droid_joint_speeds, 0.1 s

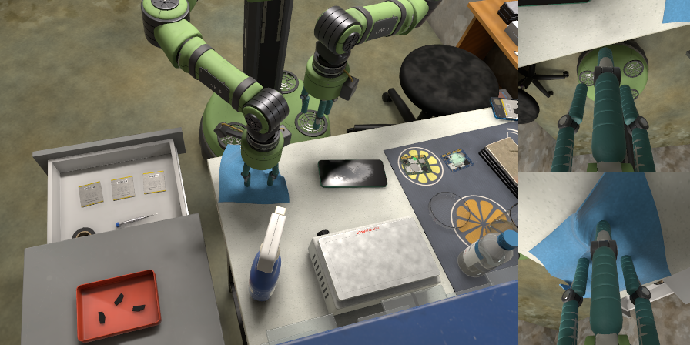R joints 90 33 -95 69 92 -86 -44, 579 -216 273, -1 0 -100, 98 -17 -1, 45. L joints 87 -3 -73 66 80 -105 80, 499 -67 357, 0 2 -100, 22 -97 -2, 45. Torso joints 560. Camera 1010 -369 1051, -48 17 -86, 25 97 5

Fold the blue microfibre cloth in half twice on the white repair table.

[0.12, 0.02, 0.05, 0.05, 0.05, -0.13, 0.02, 0.55, 0.00, 0.00, 0.00, 0.01, 0.00, 0.00, 0.01, 0.55, 0.001]
